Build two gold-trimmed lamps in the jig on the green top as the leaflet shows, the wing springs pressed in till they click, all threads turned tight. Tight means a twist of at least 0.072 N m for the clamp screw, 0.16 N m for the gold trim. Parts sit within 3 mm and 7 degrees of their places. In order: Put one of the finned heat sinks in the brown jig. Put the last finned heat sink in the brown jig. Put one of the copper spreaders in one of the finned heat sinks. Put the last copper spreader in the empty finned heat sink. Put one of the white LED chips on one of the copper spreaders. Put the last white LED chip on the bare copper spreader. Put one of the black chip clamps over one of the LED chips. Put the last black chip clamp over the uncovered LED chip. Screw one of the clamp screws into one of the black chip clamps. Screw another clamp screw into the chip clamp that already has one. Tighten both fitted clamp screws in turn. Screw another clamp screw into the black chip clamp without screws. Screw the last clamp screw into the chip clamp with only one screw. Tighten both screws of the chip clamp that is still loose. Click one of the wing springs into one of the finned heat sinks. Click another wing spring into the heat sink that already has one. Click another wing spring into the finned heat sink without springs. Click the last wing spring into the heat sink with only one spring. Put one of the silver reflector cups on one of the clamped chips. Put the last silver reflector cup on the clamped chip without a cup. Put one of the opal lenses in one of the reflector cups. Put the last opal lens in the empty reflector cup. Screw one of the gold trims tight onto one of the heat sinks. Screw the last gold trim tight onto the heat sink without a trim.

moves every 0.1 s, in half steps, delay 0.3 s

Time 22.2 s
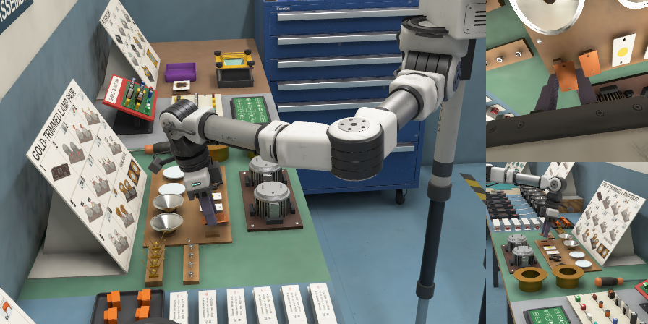C526 R484674548520598502498499600029e547615496

R582464552500498511500
R578472549500498511500
R572482545500498511500
R552496534500498511500
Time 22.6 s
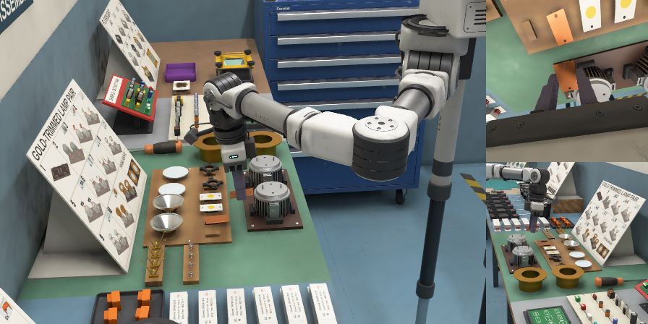C526 R500666558510599502496499600029e556613491

R534508522500498509500
R516510511501498506500
R506504504
R500500500500500500500
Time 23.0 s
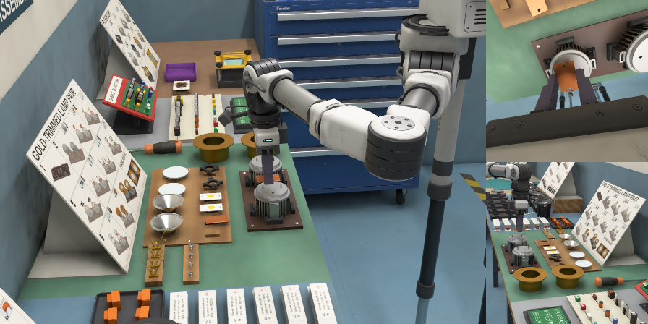C526 R511664565502600501494499600029e560612489

hold
hold
hold
R500508500
